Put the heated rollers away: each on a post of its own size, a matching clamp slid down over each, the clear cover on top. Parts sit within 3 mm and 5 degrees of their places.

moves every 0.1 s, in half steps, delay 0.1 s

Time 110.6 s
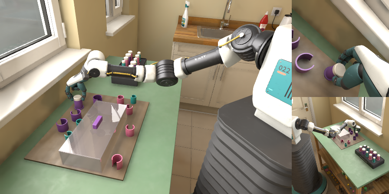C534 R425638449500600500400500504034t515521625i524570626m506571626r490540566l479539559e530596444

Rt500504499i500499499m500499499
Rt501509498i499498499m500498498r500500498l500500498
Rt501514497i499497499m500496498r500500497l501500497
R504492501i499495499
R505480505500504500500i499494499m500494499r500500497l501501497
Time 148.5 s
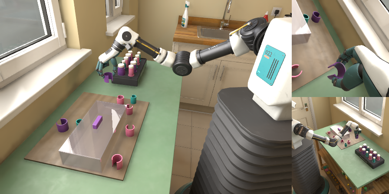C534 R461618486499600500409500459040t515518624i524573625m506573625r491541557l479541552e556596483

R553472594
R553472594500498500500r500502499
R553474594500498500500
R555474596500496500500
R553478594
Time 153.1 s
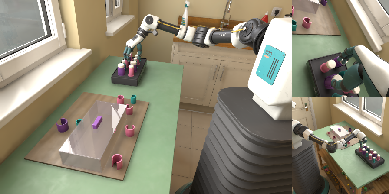C534 R489616525499600501417500444053t515513624i524581625m506581625r490541564l479539559e585576516

R511518388498472500500
R511520388498472500500r500499501
R509520388498474500500
R509520388500474500500
R509522388500474500500
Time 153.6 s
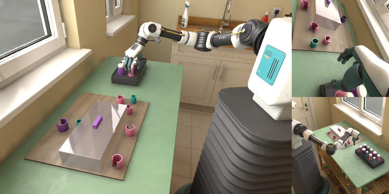C534 R491622496499600500432500426053t515513624i524581625m506581625r490540566l478539559e584586512

R508528392500474500500
R508532394498474500500
R508538406498476500500
R507542422500482500500
R507540448500488500500
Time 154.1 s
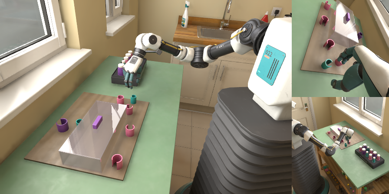C534 R493631471499600500450499413053t515513624i524581625m506581625r490540566l478539559e579604496

R505532472500494498500
R504520490
R501506496500498500500
hold
R502496498
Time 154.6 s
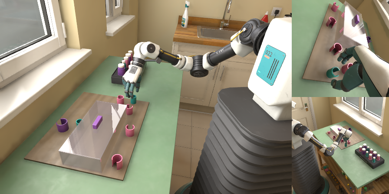C534 R493637465500600500454500411053t515513624i524581625m506581625r490540566l478539559e579608492

hold
R502500498t500505500i500495500m500495500
R500510498
R500522500t500505500i500495500m500495500
R502526500t500504500i500495500m500495500
R502520498t500504500i500495500m500495500
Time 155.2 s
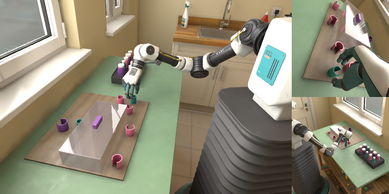C534 R493641466500600500454500411041t515518625i524574625m506575625r490540566l478539559e579609490

R503510496t500504500i500495500m500495500
Rt500504500i500495500m500495500
Rt500504500i500495500m500495500
Rt499505500i500495500m500495500
Rt499505500i500495500m500495500
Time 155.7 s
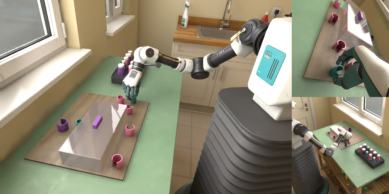C534 R493643465500600500454500411028t515524625i524566625m506567625r490540566l478539559e580610490

Rt499500500i500495500m500499500
Ri500495500m500501500
Rt500506499i500499499m500498499
Rt501512498i499498499m500495499r500500498l501500499
Rt502510498i499499499m500496499r500500497l501500497
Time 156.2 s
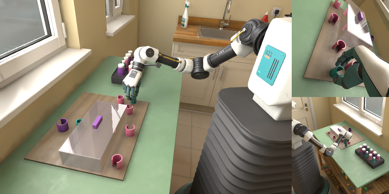C534 R493643466500600500454500411025t515525625i524563625m506566626r490540565l479539559e580610490

Rt501509498i499497499m500495498r500500497
R500494498t501509498r500500497l501500497
R500484500r500500497
R500466502502502500500r500500497l500500498
R499438508502506500500
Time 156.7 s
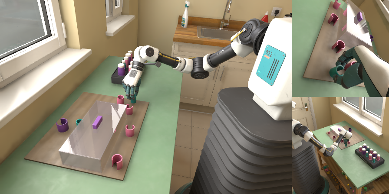C534 R493640466500600500454500411024t515526625i524564625m507566625r490540561l479539555e579609491

R495414515500510500500t500509498r500500497l500500498
R490404533500520500500
R486406550500530500500
R482422562500536500500r499501499l500501499
R481442566500538500500
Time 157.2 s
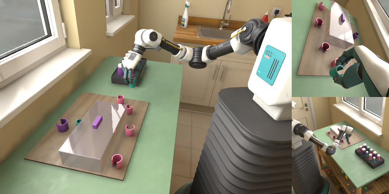C534 R490619476500600500437500422024t515526625i524564625m507566625r490540558l479540553e578596502

R483462566500540500500
R485472566500540500500r500502499l500501499
R487482565500540500500
R487486565500540500500
R489490563502540500500
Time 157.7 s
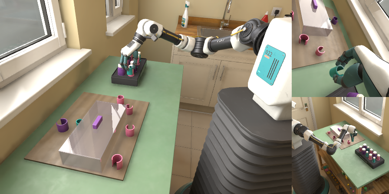C534 R485613493501600500414500449024t515526625i524564625m507566625r490542557l478541551e582587510

R492492561502540502500
R494496560502540502500
R496496560500540500500
R496496560500540500500
R496496558502540500500
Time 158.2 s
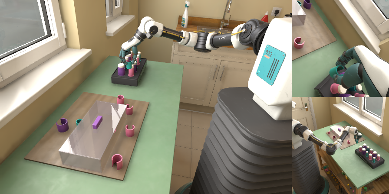C534 R483612510500600499402500482024t515526625i524564625m507566625r490542557l478541551e585581514

R501496557502540500500
R501494555502540500500t499509498m499494498
R503494557500540500500r500501499
R505498556500540500500t500510498i500496499
R507496554502540500500m500494498
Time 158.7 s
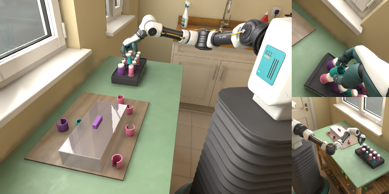C534 R483612525500600499402500518024t514526625i524563625m506566625r490543556l478541551e587580516

R510496552502540500500
R512496551500540500500
R514498551500540500500t501511497m500493498
R514496551502540500500
R514496549502540500500i499496499
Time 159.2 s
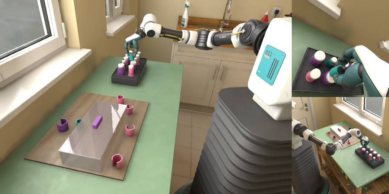C534 R486612539500600500414500551023t515527624i524563625m506566626r490543556l478541551e586580515

R516498547500540498500
R519500546500538498500t500512497m500492497
R520500540502534500500
R517500531502530500500
R514502523500522500500
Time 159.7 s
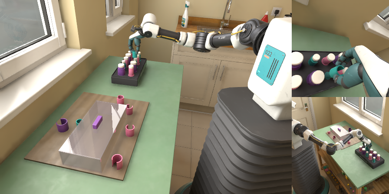C534 R490613550500600500434500576023t515527624i524563625m506566625r490543556l478541551e584582513

R510502512500514500500
R505500505
hold
R502496498
hold
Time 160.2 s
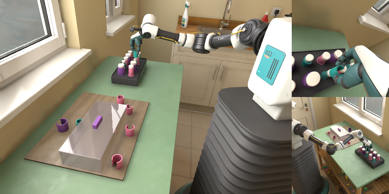C534 R491614552500600500439500579023t515527624i524563625m506566625r490543556l478541551e583583513

hold
R500502498499500504500
R498508498497500508500
R500516498497500508500
R502518498
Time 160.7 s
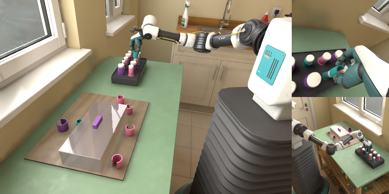C534 R490616552497600498439499579023t515527624i524563625m506566625r490543556l478541551e586582514

R503524496
R501530496
R503536496
R502538498
R502540498
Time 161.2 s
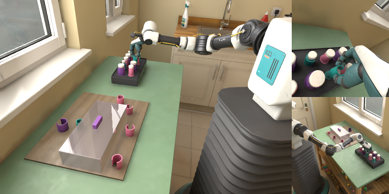C534 R490624552496600498439499579023t515527624i524563625m506566625r490543556l478541551e586587512

R502536498
R502528498
R504516499t501511498i499495499
R504506499
R502500498
